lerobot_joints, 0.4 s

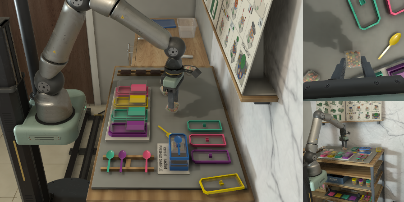R joints 9 21 -2 101 1 57 9, 528 -91 75, 0 0 -100, -35 -94 0, 37. Torso joints 418. Base. Camera 458 -1236 799, -1 85 -53, 100 1 0
{"j1.pos": 8.7, "j2.pos": 21.1, "j3.pos": -2.2, "j4.pos": 101.3, "j5.pos": 0.7, "j6.pos": 57.4, "j7.pos": 9.1, "grip.pos": 33, "t1.pos": 417.6, "forward.pos": 0.0, "left.pos": 0.0, "turn_left.pos": 0.0}

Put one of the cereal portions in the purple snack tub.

{"j1.pos": 13.1, "j2.pos": 12.3, "j3.pos": -3.0, "j4.pos": 106.8, "j5.pos": 0.4, "j6.pos": 61.1, "j7.pos": -1.7, "grip.pos": 32, "t1.pos": 417.5, "forward.pos": 0.0, "left.pos": 0.0, "turn_left.pos": 0.0}
